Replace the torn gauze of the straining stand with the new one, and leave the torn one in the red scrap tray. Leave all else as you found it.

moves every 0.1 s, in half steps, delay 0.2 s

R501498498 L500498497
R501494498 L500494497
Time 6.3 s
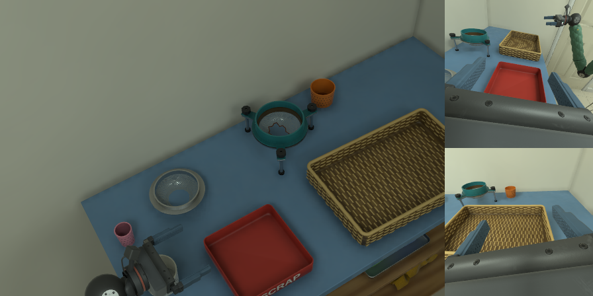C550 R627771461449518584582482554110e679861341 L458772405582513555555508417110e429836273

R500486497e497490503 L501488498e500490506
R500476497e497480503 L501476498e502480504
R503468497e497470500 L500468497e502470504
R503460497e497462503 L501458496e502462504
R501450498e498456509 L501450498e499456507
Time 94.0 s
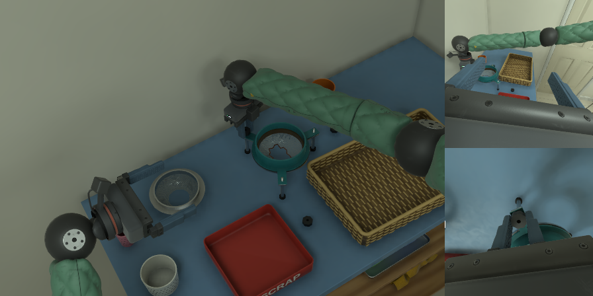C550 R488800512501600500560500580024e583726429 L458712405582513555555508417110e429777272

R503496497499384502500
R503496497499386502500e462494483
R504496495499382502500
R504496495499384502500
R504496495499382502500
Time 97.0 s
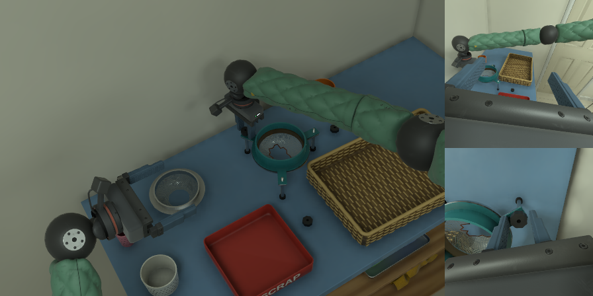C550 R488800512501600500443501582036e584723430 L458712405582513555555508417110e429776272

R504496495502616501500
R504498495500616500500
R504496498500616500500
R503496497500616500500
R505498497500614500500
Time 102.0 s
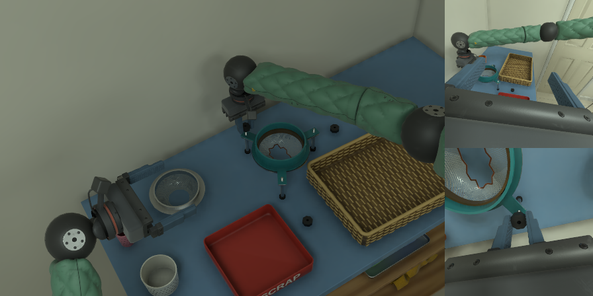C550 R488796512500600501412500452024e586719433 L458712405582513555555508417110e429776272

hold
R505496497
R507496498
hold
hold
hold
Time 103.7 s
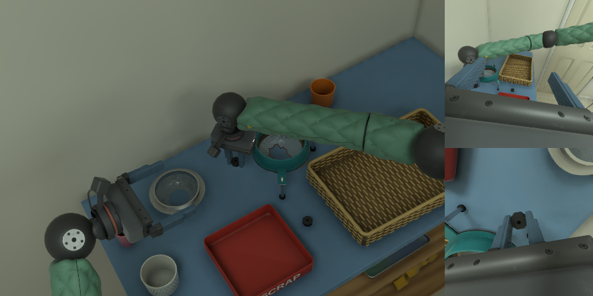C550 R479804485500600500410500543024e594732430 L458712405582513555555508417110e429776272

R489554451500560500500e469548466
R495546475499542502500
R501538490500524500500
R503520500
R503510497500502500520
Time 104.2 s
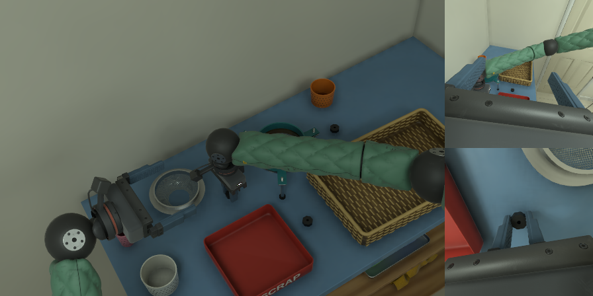C550 R475817469500600500446500584024e593744424 L458712405582513555555508417110e429777272

R504500498
hold
hold
hold
hold
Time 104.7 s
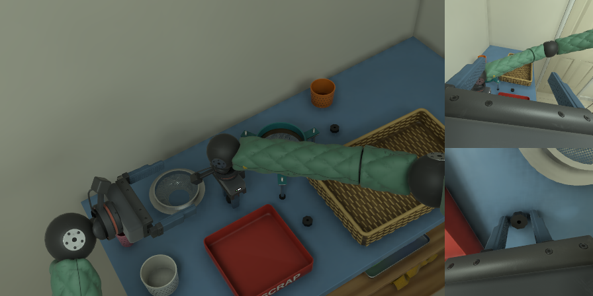C550 R475821469500600500449500586044e592745423 L458712405582513555555508417110e429777272

R501470498502506501500
R503440500504516501500
R510412506509538505500
R521402513513558509500
R537404521515572510500e536494513
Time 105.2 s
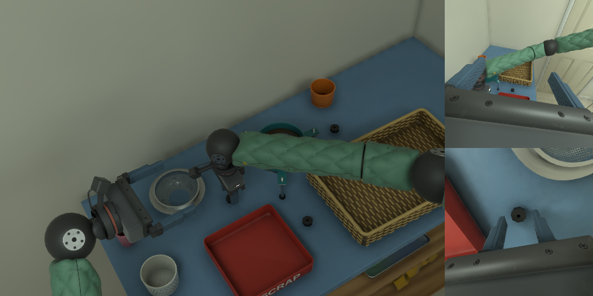C550 R475813469500600502457498590044e594744424 L458712405582513555555508417110e429777272

R553410530515578513482e545502509
R570430538515578516500
R581448543514574517500
R592466547513568519500
R595476549510562519500
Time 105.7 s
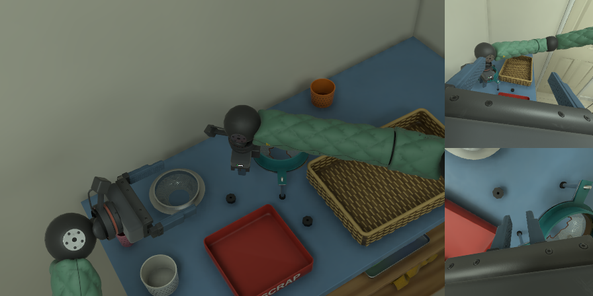C550 R487791477494598518522483596026e610742428 L458712405582513555555508417110e429776272

R599484550509562521500
R593484548509558521500e567526486
R595486549509558523500
R593488548508558525500
R589500547508560528500
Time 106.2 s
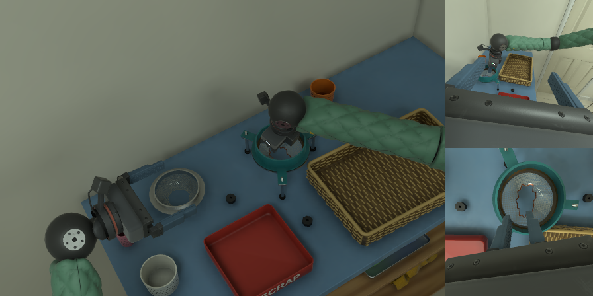C550 R511786489491594532573485567026e633747427 L458712405582513555555508417110e429776272

R578512541509558529500
R549514523506538518500
R518502507
hold
hold
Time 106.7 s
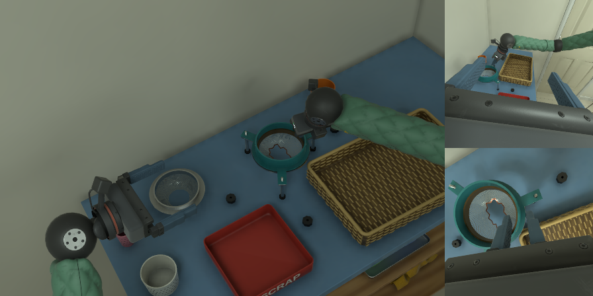C550 R529787499487590542596500529026e650754421 L458712405582513555555508417110e429777272

hold
hold
hold
R500496497
hold
hold
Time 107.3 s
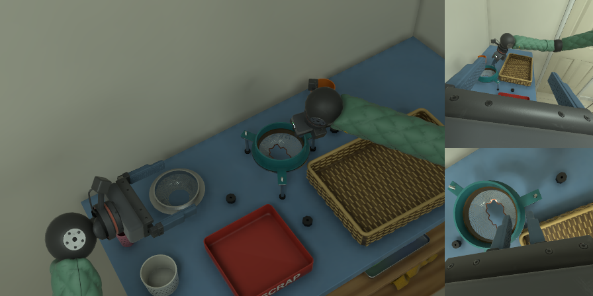C550 R529787499488590542596499529026e650754421 L458712405582513555555508417110e429777272

hold
R500512506502500501500
R498526512
R497534513
R497528513
R498522512
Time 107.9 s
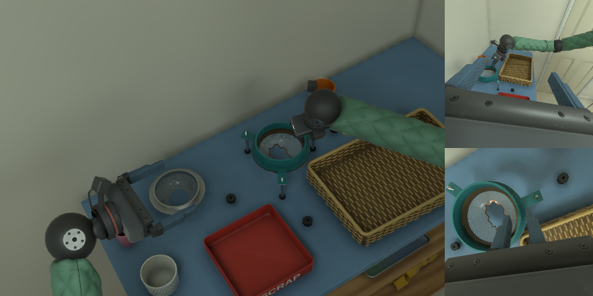C550 R528790500487590542596500529026e649755421 L458712405582513555555508417110e429777272

R498518509
R500510506
R502504501
hold
R501498498500500500474
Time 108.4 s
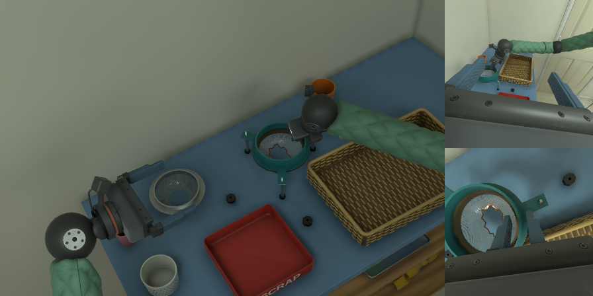C550 R527797503487590542596500529026e646756420 L458712405582513555555508417110e429777272

hold
hold
hold
hold
hold
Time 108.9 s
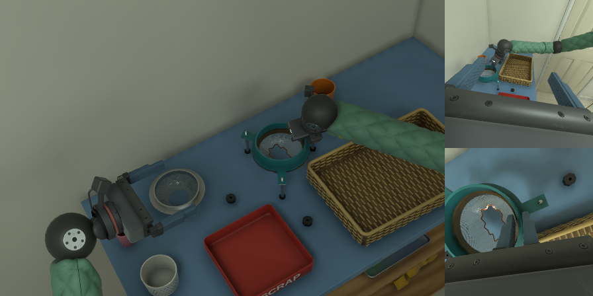C550 R527797503488590542596500529003e646756420 L458712405582513555555508417110e429777272

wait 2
R501482498 L506504505509502511460
R503466500 L511512515522502524460
R504452501 L517524530537506540460
R515450505 L522536539550510553460
R544456522500500503500 L527544549561514565460
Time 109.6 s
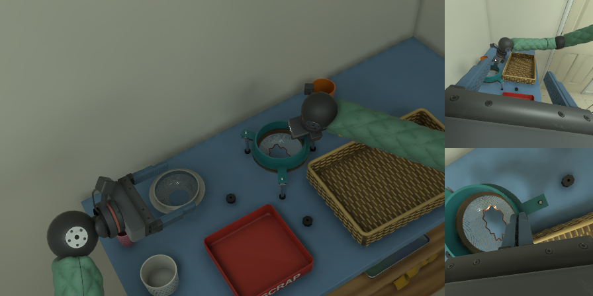C550 R527794504488590542596499529003e646755421 L459714407582516555553518417083e430777274

R577472539 L528546553565518571479
R598486549 L530548554566522574500
R603494551 L530548554566526577500
R602498550 L527546552561530576500
R601498552 L526548553561532576500
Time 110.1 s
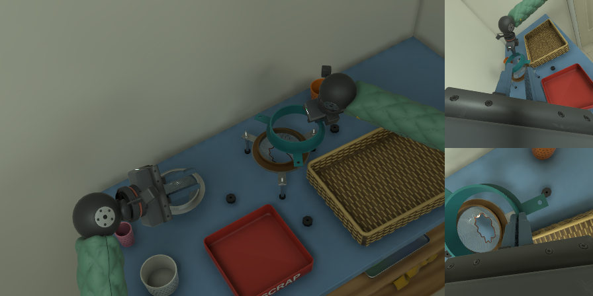C550 R541786511487590542596500529003e657750422 L465726420576531557512579440022e433777283

R599500550 L523548554560536575500
R601500552 L524550552559540576500
R592512547 L521548552556542576500
R580524539 L523548551553544577500
R546518520 L523546551550548574500
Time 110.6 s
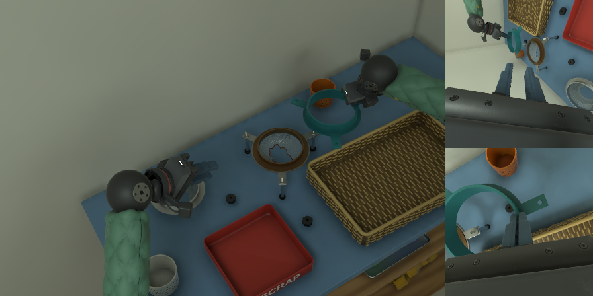C550 R567787525487590542596500529003e673745420 L472739435566549557443582496022e432773293

R516502506 L521546549547552574500
L520548551546554576500
L521546552544556574500
L524546552541560575500
L523546551537562574500
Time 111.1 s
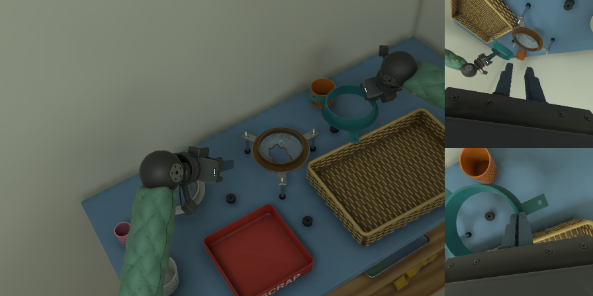C550 R579791531487590542596500529003e678744419 L478753449552564556418519555022e430766303

L523546551533564575500
L523546551530564573500
R498494496 L521544549527566570500
L521546552524572573500
L520542551521570571500
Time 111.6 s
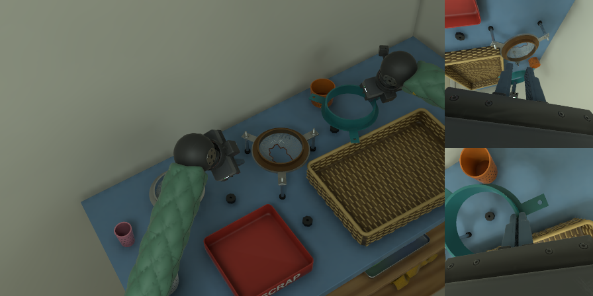C550 R579791531487590542596500529003e678744419 L484766464536576553471455584022e429756317

L523544551518572571500
L523544551514576570500
L521542549510574569500
L522542548507574566500
L521540547502572562500
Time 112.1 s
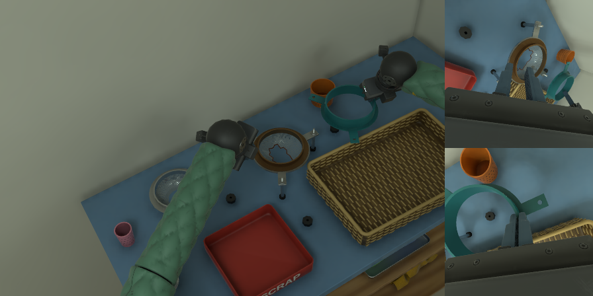C550 R578791531487590542596500529003e678744419 L490779479518585550558450564022e433743333

L514530536500558550500
L510520525500542537500
L505510512500526521500
L502502504499514510500
L502498501500506506500
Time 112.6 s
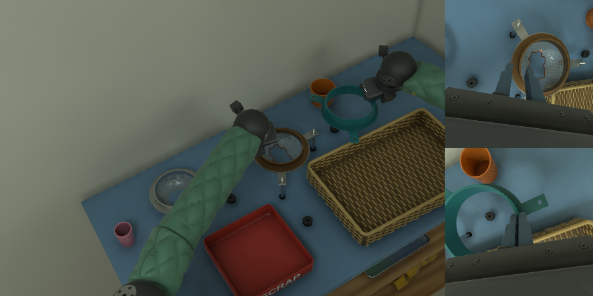C550 R578791531487590542596500529003e678744419 L495789490502588547598489517022e441732348

L503500503500506506500
L503502503500506506500
L503502503499506504500
L502502501499506504500
L500500500500506506500
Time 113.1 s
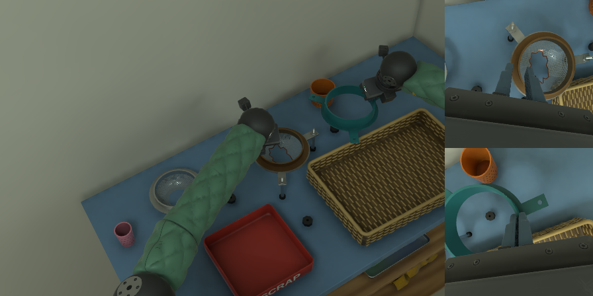C550 R578791531487590542596500529003e678744419 L495790492499589546600497508022e443730351

L500498497500504503500
L500496497
hold
hold
hold
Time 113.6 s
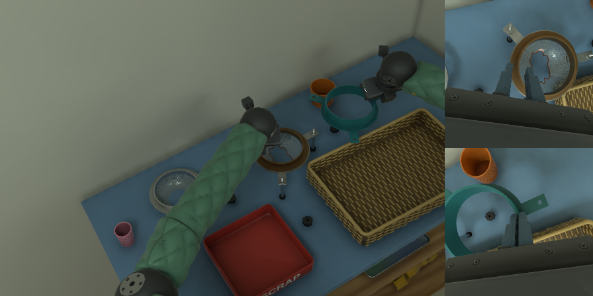C550 R578791531487590542596500529003e678744419 L496791493498589546600500504022e443730352

hold
L500494494
R497494497
L500494494
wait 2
L499510504
L500524513
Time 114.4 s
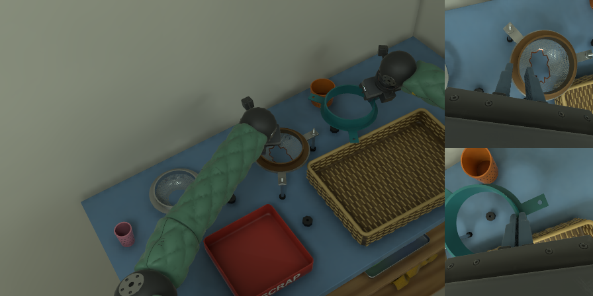C550 R578791531487590542596500529003e678744419 L496791492498589546600500504022e443730352

L500532516
L500528516502500501500
L498522512
L498516506
L497508503
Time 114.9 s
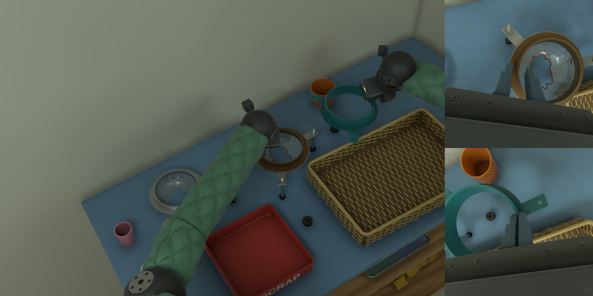C550 R578791531487590542596500529003e678744419 L496797496498589546600500504022e447732354

L500502500
hold
L500498497
L501498498500500500478
hold
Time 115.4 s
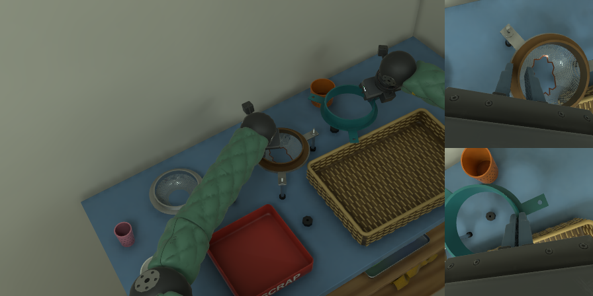C550 R578791531487590542596500529003e678744419 L496800497498589546600500504022e449733354

L500496497
hold
hold
hold
L498476496
L498456496
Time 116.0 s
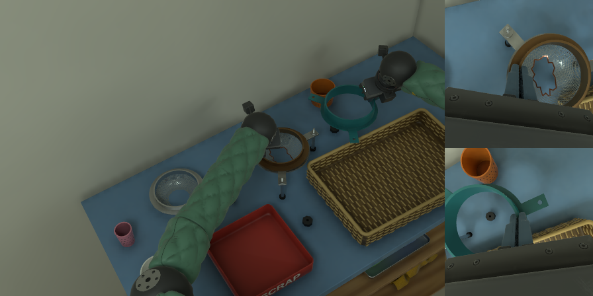C550 R578791531487590542596500529003e678744419 L496800498498589546600500504004e449733355

L500442497
L502442494
L496432483500498500500
L490424468500496500500
L482442438500494500500
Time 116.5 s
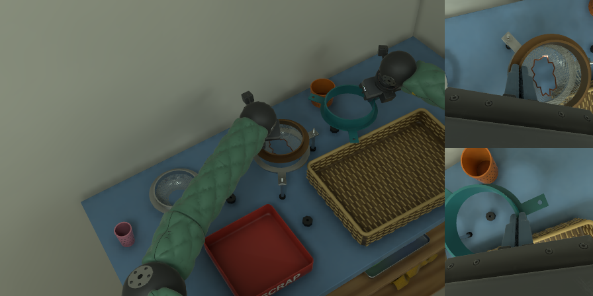C550 R578791531487590542596500529003e678744419 L496789497498589546600501504004e447729355

L478472408498494499500
L473500393498496499500
L473510393498496499500
L473516393500496500500
L473518390500496500500
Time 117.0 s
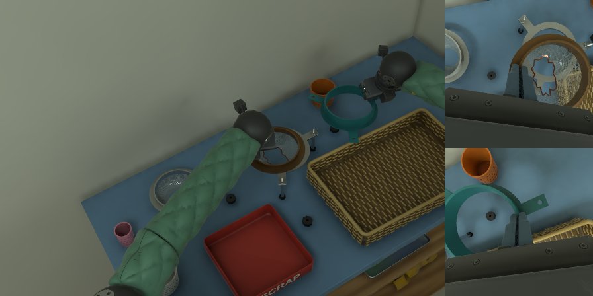C550 R578791530487590542596500529003e678744419 L490781477495589546600501509004e432727343

L474520391498496499500
L473518390498496499500
L474518391498496499500
L471516392500494500500
L471516392500494500500
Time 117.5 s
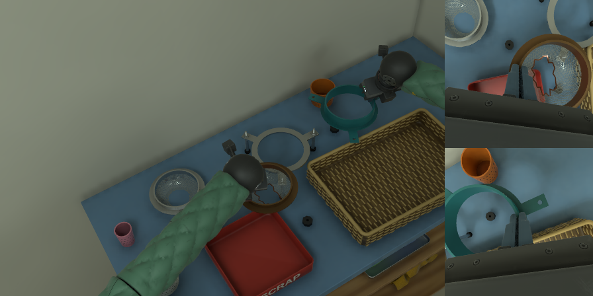C550 R578791531487590542596500529003e678744419 L484785450494589546599500512004e417731322

L473518393500496500500
L476528401498496499500
L481538418498496499500
R500496497 L487528450
L496510480500498500500
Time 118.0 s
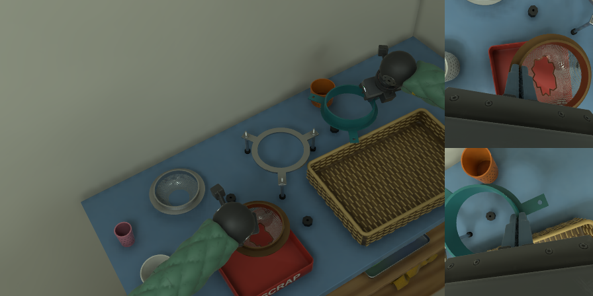C550 R578791530487590542596500529003e677744419 L477791424492589545599500517004e406733300

hold
hold
hold
hold
L500518500499500502500
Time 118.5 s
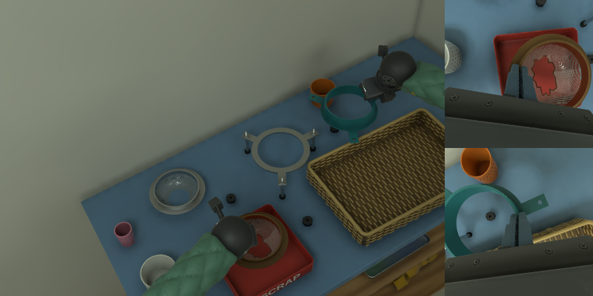C550 R578791531487590542596500529003e677744419 L476794420491589545598501518004e405734294

L502540501497500503500
L504550501499500504500
L503544500
L500540497
L498532496
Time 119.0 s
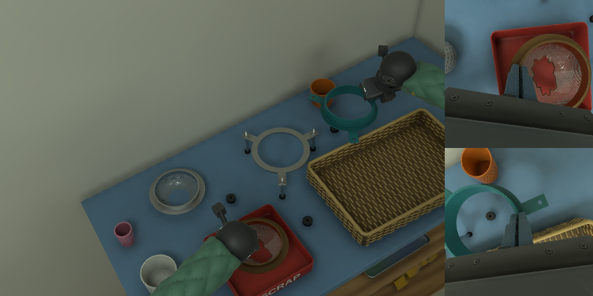C550 R578791531487590542596500529003e677744419 L476802420489589544598503518004e406737296

L500520497
L500510497500500500519
hold
L500500497
hold
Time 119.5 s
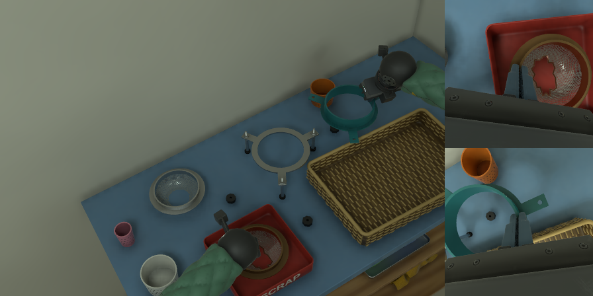C550 R578791530487590542596500529003e677744419 L476809420489589544598503518004e408740295

hold
hold
L498470499500498500500
L493446502
L469442521500496500500
L444458541500492497500
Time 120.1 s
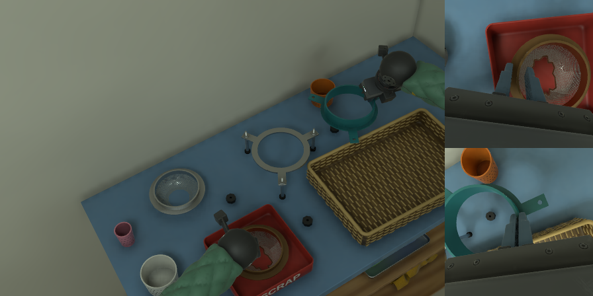C550 R578791531487590542596500529003e677744419 L476808420489589544598503519023e408740296

L424476559500492497500
L417494563501492498500
L415502566501492498500
L413502568501492498500
L416500565500492500500
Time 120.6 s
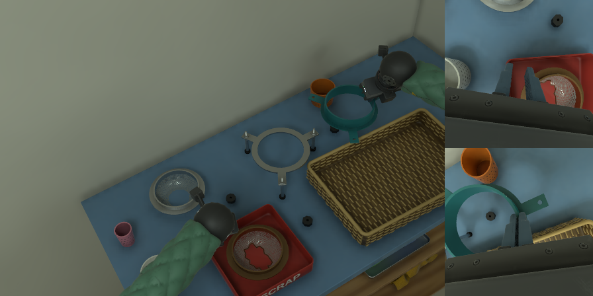C550 R578791531487590542596500529003e677744419 L462799432487589543597502524023e406733299

L415500566502492501500
L412500567503492500500
L416502565503492500500
L424502556501492498500
L440500546501494498500
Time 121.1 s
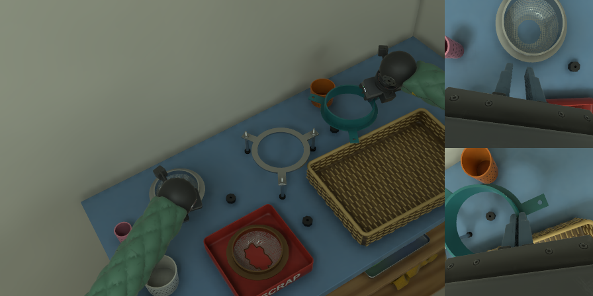C550 R578791531487590542596500529003e678744419 L439800451485589543595501531023e409731307

L456498533
L472498521502498501500
L485498508
L492496503
hold
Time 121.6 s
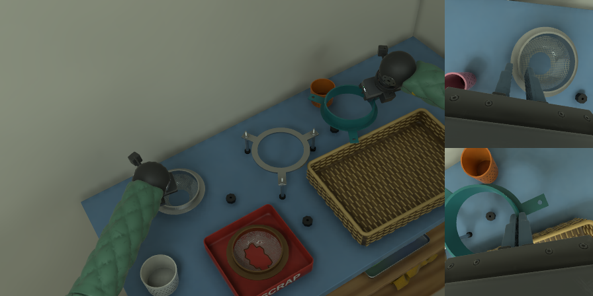C550 R578791531487590542596500529003e678744419 L425801463484589542594500535023e412730315

L497498497
hold
hold
L500512506
L500526513500498500500
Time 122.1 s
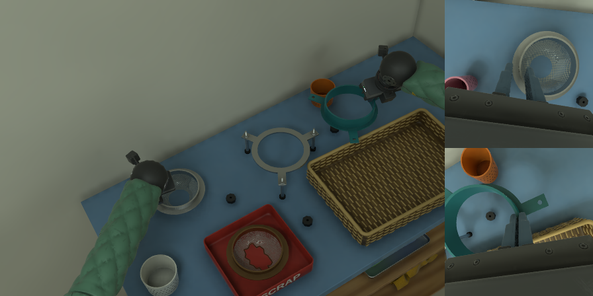C550 R578791531487590542596500529003e678744419 L423801463484589542593500536023e412730316

L500532516
L497526513
L495520509
L495516506
L497510503
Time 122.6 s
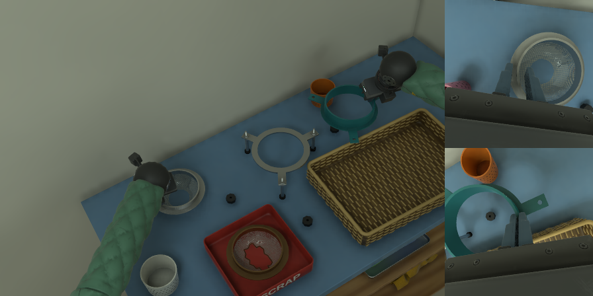C550 R578791531487590542596500529003e678744419 L423808467483589542593500536023e416733319

L500504500
hold
L498498499
L498498499500500500478
hold
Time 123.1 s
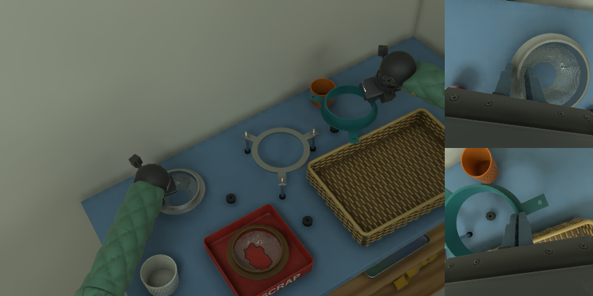C550 R578791531487590542596500529003e678744419 L423811468483589542593500536023e418734321

hold
hold
hold
hold
L501478496e507492516
L507462498501502498500e503484515
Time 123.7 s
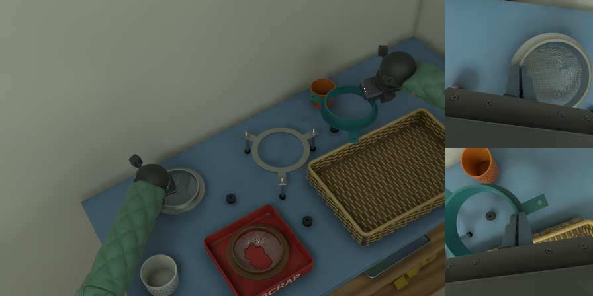C550 R578791531487590542596500529003e678744419 L423811468483589542593501536002e418734321

L526446506501508498500
L554442514500512500500
L578448522500512500500
L593458527498512499500
L597466528498512499500
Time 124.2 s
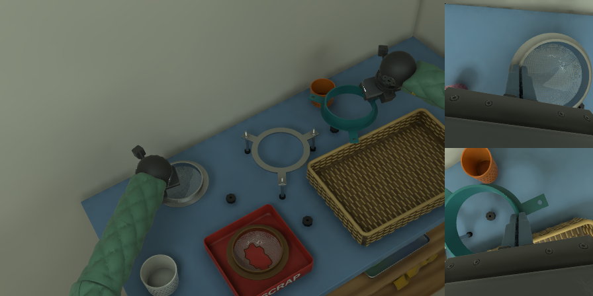C550 R578791530487590542596500529003e678744419 L428802470485589543595500532002e416730322

L596466526500512500500
L594466525501512498500
L597464528501512498500
L596464526500512500500
L597464528500512500500
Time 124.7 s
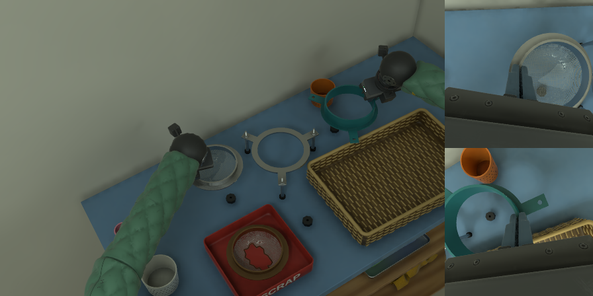C550 R578791531487590542596500529003e678744419 L453793477490589544598500522002e422728331

L594466525501512498500
L596468526501512498500
L591482525501514498500
L577496521500514500500
L548502512
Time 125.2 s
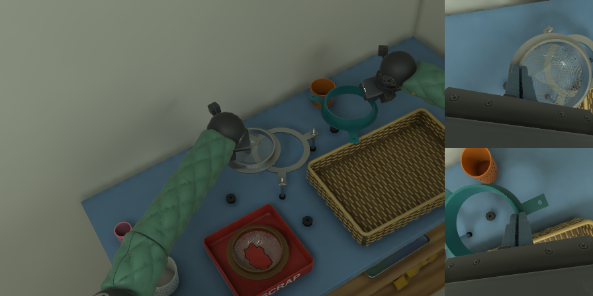C550 R578791531487590542596500529003e678744419 L478785485495589545599500511002e432726343

hold
hold
hold
L514500512502500501500
L528504529500500503500
